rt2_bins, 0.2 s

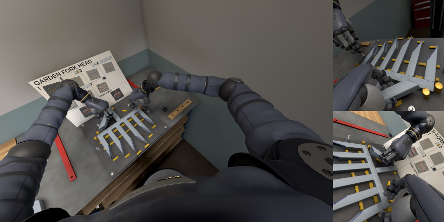R 521 38 963, 0 0 -100, 34 94 0, 31, tips 15 24 124, 24 70 126, 7 70 125, -10 40 66, -21 39 60. L 521 248 918, -24 7 -97, 27 96 1, 19, tips 15 -29 124, 24 -64 126, 6 -64 125, -10 -43 56, -22 -42 51. Base. Head -14 56. Camera 119 -18 1477, 54 -14 -83, -25 -97 0

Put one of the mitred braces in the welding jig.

0 128 128 128 128 128 128 172 128 128 128 128 128 128 128 128 128 128 128 128 128 128 128 128 128 121 127 130 133 242 128 128 128 128 128 128 128 128 128 128 128 128 128 128 128 128 128 128 128 128
